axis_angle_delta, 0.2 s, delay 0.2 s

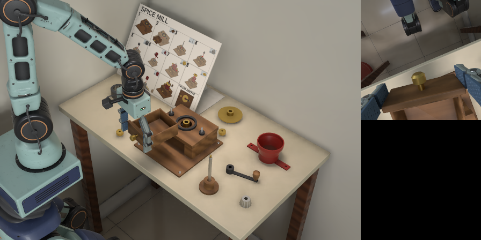R 286 -144 142, 0 2 -100, 14 99 2, 111. Base. Camera -463 -1060 1240, 54 52 -66, 70 -72 0

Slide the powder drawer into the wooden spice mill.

position: -0.3 -0.6 -8.6; rotation: -0.65 0.09 0.76 1.7; gripper: 10.2
